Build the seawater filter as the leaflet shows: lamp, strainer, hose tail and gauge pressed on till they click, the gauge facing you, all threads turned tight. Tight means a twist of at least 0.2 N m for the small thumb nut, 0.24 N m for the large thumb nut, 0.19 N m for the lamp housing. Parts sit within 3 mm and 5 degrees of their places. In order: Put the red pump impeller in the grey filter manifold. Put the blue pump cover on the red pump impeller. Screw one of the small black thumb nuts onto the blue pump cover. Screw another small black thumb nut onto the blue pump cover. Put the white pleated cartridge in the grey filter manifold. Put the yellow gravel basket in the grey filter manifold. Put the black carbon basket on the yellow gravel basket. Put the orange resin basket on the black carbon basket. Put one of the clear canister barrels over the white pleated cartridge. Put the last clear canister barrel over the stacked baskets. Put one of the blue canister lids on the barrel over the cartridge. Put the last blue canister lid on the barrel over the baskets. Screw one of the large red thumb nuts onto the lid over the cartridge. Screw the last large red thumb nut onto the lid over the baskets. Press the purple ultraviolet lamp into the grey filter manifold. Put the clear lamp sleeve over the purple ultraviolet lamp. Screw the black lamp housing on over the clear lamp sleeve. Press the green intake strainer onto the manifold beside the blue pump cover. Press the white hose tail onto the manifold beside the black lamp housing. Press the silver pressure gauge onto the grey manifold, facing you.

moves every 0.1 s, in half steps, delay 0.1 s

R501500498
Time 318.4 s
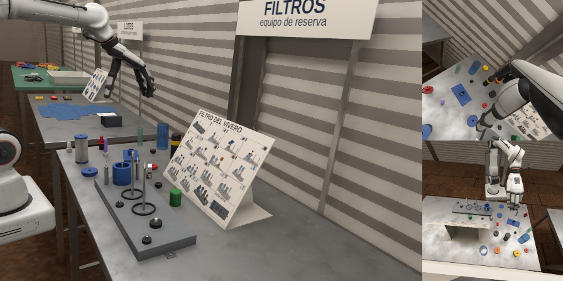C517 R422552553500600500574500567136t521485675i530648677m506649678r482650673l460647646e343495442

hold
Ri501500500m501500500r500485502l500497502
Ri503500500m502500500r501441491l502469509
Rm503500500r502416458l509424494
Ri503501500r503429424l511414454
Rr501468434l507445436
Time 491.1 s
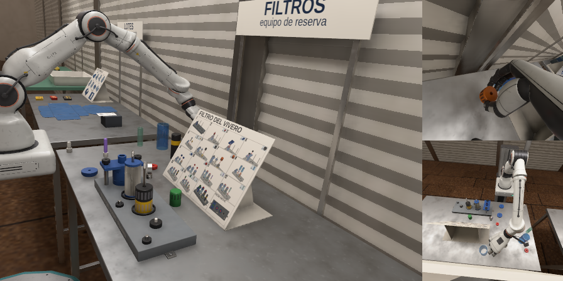C517 R502607579500600500595500470039t521536676i535598678m509596677r486558582l469559574e396492531

R501394498
R499392496499496502500
R498392493499494502500r499502499
R498392487500494500500
R493396479500496500500
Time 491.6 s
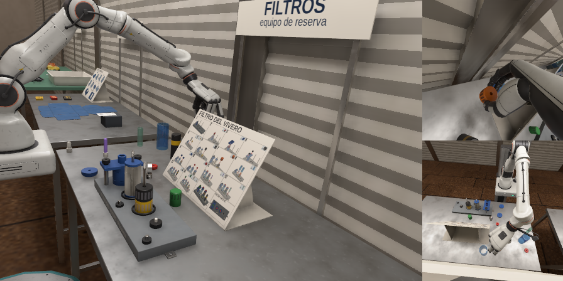C517 R502579578500600500597500474039t521536676i534598678m509595677r486560580l469560572e388482525

R491400466499494502500
R487406452499494502500
R485414437500494500500
R479424429500494500500
R476436416499494502500
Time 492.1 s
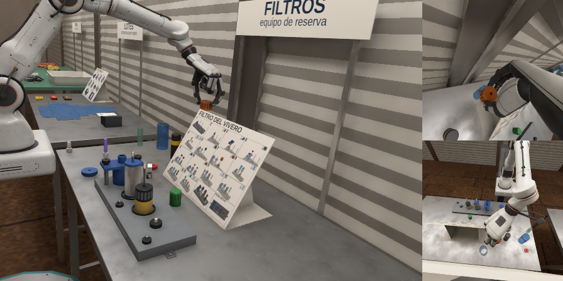C517 R499553568501600500598499479039t521536676i534598678m509595677r485561579l469560572e379473515

R475448412499494502500
R475458405499494502500
R474468403499494502500
R472476401500496500500
R470482400500496500500
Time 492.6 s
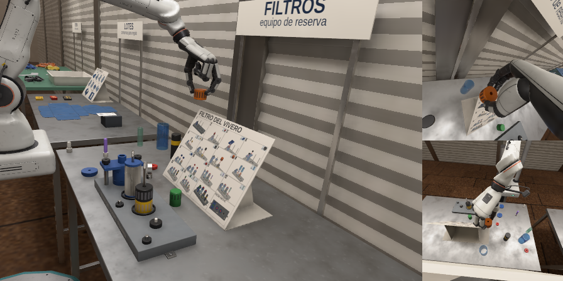C517 R492540544500600500599500485039t521536676i534598678m509595677r485561579l469560572e365464501

R469488398499494502500
R471494398499494502500
R471498396498494499500
R471502398498494499500
R470504400499494502500
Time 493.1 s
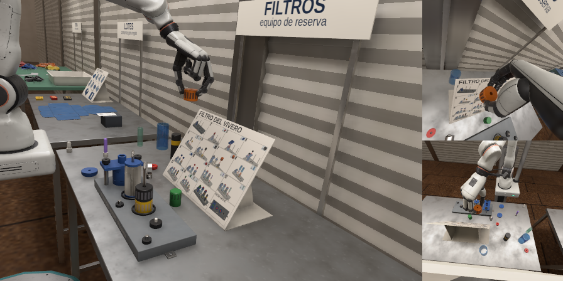C517 R485538516501600500600499491039t521536676i534598678m509595677r485561579l469560572e351461492

R472506401499496502500
R471508398498496499500
R471512398498496499500
R471516398499494502500
R471520398499494502500
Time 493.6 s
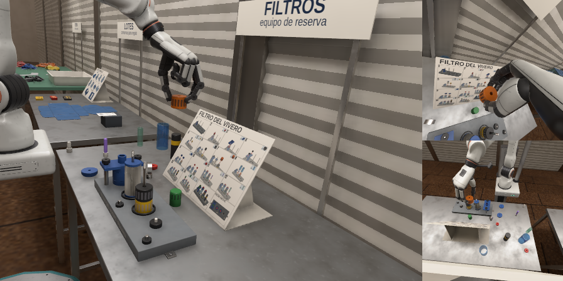C517 R477541489501600500600499496039t521536676i534598678m509595677r485561579l469560572e342460490

R472522401498496499500
R472528402498496499500
R473536405498496501500
R473546411498496501500
R478552423
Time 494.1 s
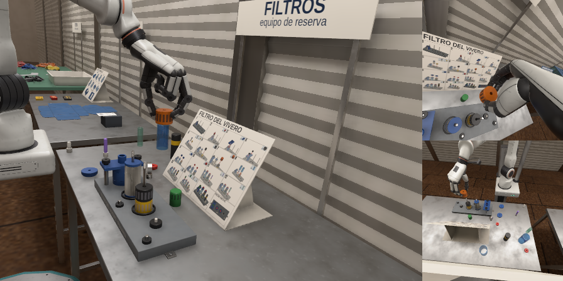C517 R470548462500600501600500501039t521536676i534598678m509595677r485561579l469560572e342460490

R481558436498498499500
R485558456t504518496m500494499
R491552474498498501500
R495542490
R499528498
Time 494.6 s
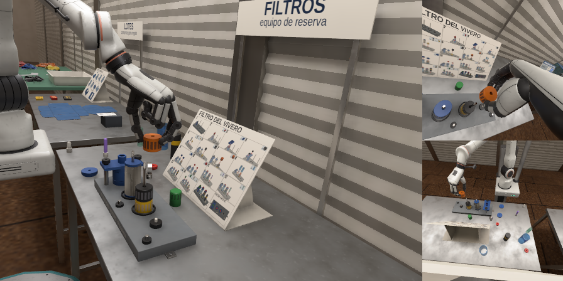C517 R465563447500600501600500504039t522536676i534598678m509595678r485561579l469560572e348461486

R498514499
hold
hold
hold
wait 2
R499498502
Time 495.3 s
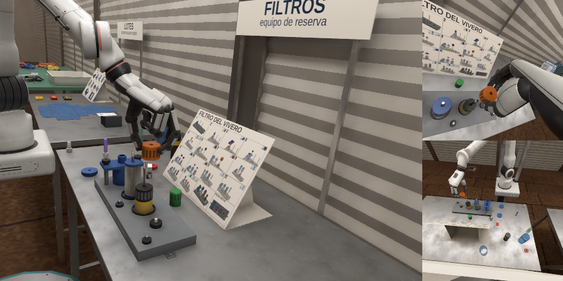C517 R465567447500600500600500504039t523536676i534598678m509595678r485561579l469560572e350461485

R499498504
R499498504
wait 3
R497500503
R492502506t501518496m500494498
R490504507
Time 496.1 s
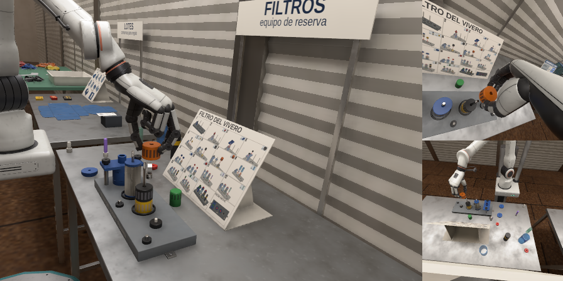C517 R465567447500600500600500504039t523536676i534598678m509595678r485561579l469560572e349461485

R490504505
R490504505
R490504507
R491504508498500499500
R491504508
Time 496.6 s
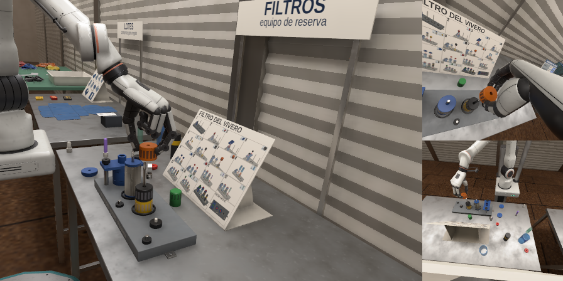C517 R463569449500600500600500504039t522536676i534598678m509595678r485561579l469560572e348460486

R490504505
R490504505
R492504506
R492504506
R495504503
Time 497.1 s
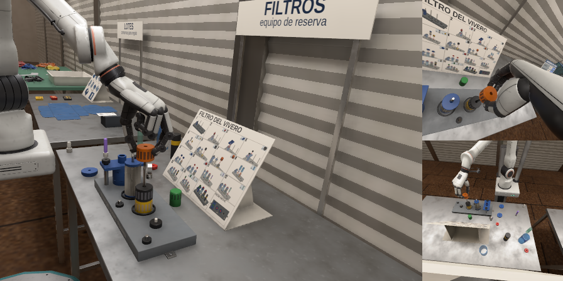C517 R461570450500600499600500504039t522536676i534598678m509595678r485561579l469560572e346460487

R499506502
R502506501
R502506499
R501504498
hold
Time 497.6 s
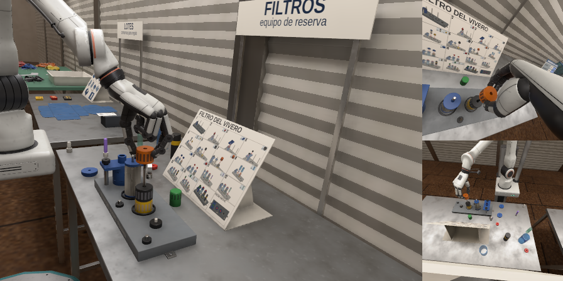C517 R460572451500600499600500504039t522536676i534598678m509595678r485561579l469560572e346460487

R498502501
R498506501
R499508502
R499506502
hold
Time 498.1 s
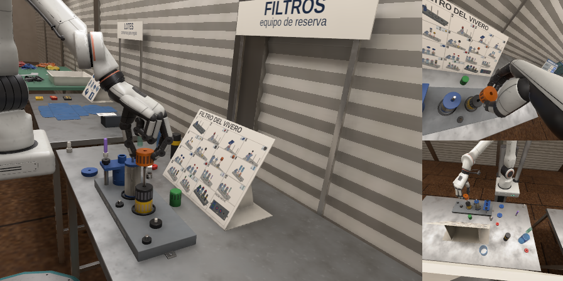C517 R460574450500600499600500504039t521536676i534598678m509595678r485561579l469560572e347460487

R498500501
Rt504518496i497488498
hold
R499502502
R499516502
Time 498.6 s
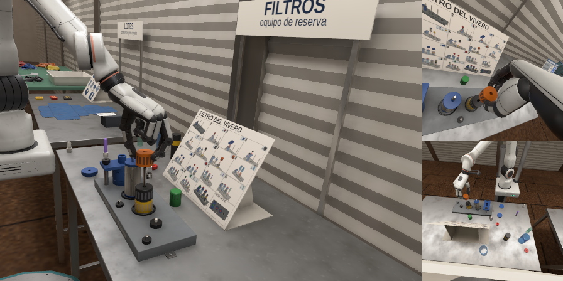C517 R460574450500600499600500504039t522536676i533598679m508595678r485561579l469560572e347460486

R498532501
R498546501
R498552501
R498550501498500499500
R497540503
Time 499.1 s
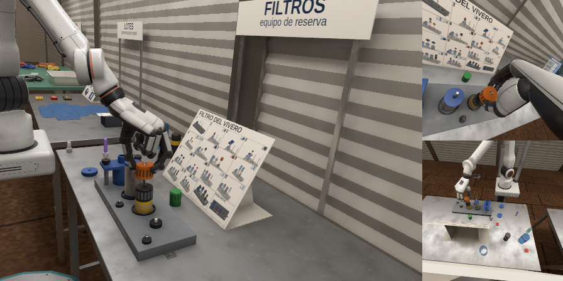C517 R460585450500600499600500504039t522536676i533598679m508595678r485561579l469560572e352461484

R497530503
R497522503
hold
hold
R498500501t502518496i499488497
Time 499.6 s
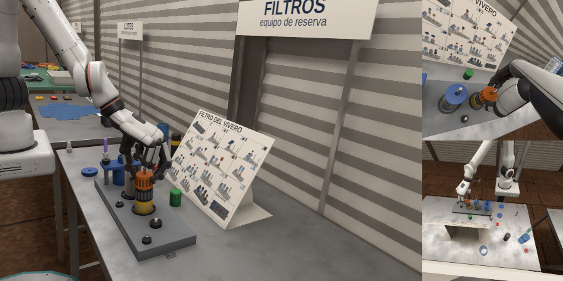C517 R460591450500600498600500504039t522536676i533598679m508595678r485561579l469560572e356462482

hold
Rt501513497i499491497m500495498
Rt501504499i499497499m500498499
Rt501499500i499501500m500501500
Rt501499500i499501500m500501500
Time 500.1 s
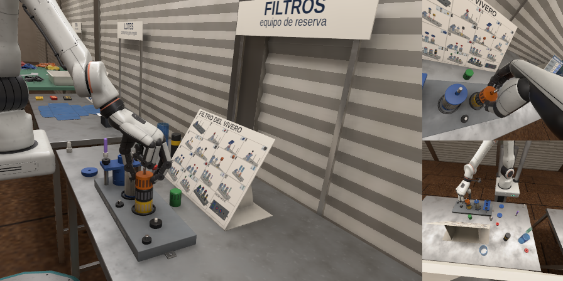C517 R460591450501600498600500504040t521536676i533599678m508596678r485561579l469560572e356462482

Rt501498500i500502500m500502500
Rt500498500i500502500m500502500
Rt500494500i500505500m500506500r500499502l500499502
Rt500492500i500507500m500511500r500500505
Rt500493500m500508500r500499506l501497507
